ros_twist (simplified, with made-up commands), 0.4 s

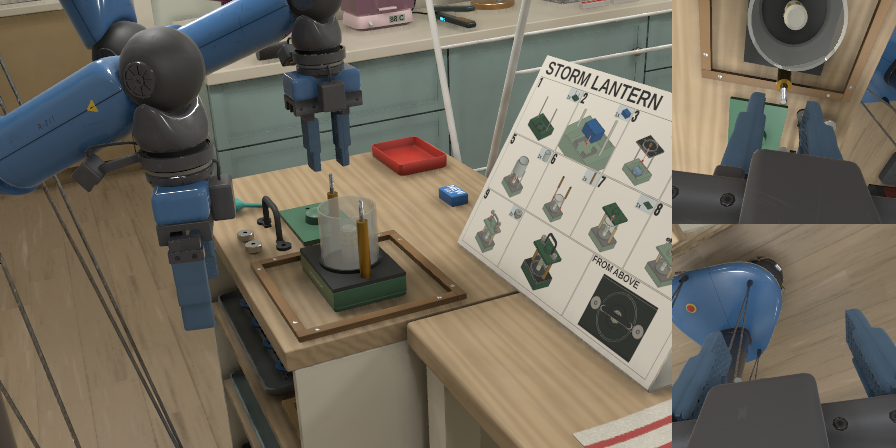R 312 -334 160, 1 0 -100, 0 -100 0, 94. L 472 4 168, 0 0 -100, -97 -26 0, 30. Base. Camera 404 -1068 539, 6 91 -40, 99 -10 -8

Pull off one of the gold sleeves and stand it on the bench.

right_twist: {linear: {x: 0.000, y: 0.000, z: 0.000}, angular: {x: 0.00, y: 0.00, z: 0.00}}
right_gripper: {position: 0.094}
left_twist: {linear: {x: 0.002, y: -0.001, z: -0.086}, angular: {x: 0.00, y: 0.00, z: 0.00}}
left_gripper: {position: 0.030}
cmd_vel: {linear: {x: 0.000, y: 0.000}, angular: {z: 0.000}}
